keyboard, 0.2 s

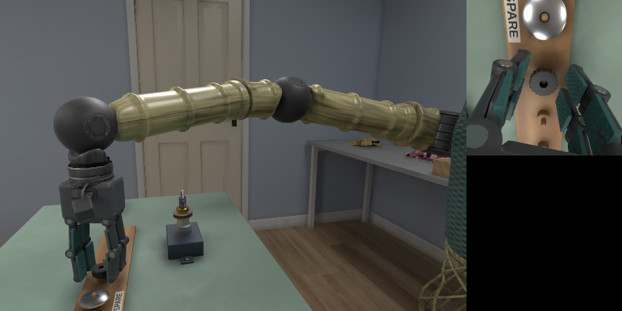R -222 272 453, 0 100 1, -100 0 3, 41. Camera 313, 0 19 98, 100 0 0

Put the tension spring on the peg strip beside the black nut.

> d1 w1
